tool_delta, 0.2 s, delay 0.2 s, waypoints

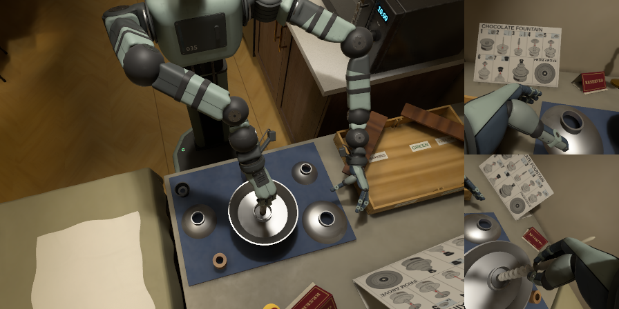R 59 850 329, 0 100 0, 48 0 -88, 15, tips 12 22 104, 17 50 105, 3 48 106, -11 43 102. L 329 1013 372, -57 62 -54, -69 0 72, 81, tips 13 10 103, 18 -89 104, 3 -89 105, -11 -90 102. Base. Camera 1113, -3 88 47, 100 4 0

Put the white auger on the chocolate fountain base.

R500500501500500501486t501508498i500495499m500498499r500500500 L500500500500499500500 B500500500
